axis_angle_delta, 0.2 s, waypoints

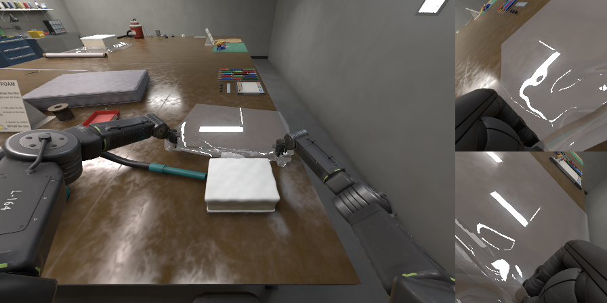R 705 -260 22, 0 0 -100, 100 -1 0, 0, tips 13 31 106, 19 43 106, 3 42 107, -11 39 102, -23 40 92. L 708 257 80, 0 1 -100, -100 1 0, 0, tips 13 -31 106, 14 -41 105, 4 -40 106, -11 -38 102, -23 -40 92. Base. Head 0 43. Camera 139 0 569, 73 0 -68, 0 -100 0

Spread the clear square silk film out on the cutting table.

right position: 0.0 0.0 2.6; thumb: 0.2 2.3 -0.8; index: -0.2 -1.1 -0.4; middle: 0.1 -0.9 -0.4; ring: 0.0 0.0 0.0; little: 0.0 0.0 0.0
left position: 0.0 0.0 0.0; thumb: 0.2 -2.1 -0.9; index: 0.2 1.1 -0.4; middle: 0.0 0.6 -0.4; ring: 0.0 0.0 0.0; little: 0.0 -0.1 0.0
base: 0.0 0.0 0.0
head: 0.2 0.0
